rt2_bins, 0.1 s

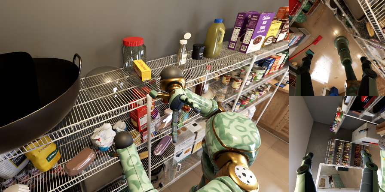R 221 242 1908, -24 97 -9, 30 -2 -95, 83, tips 0 -50 96, 0 49 97. L 398 169 1545, 0 0 -100, 0 -100 0, 83, tips 0 50 96, 0 -49 97. Camera 244 457 2122, 21 -79 -57, -97 -24 -2

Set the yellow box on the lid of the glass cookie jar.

0 133 122 130 114 116 112 0 128 128 128 128 128 128 128 128 128 128 128 128 0 128 128 128 128 128 128
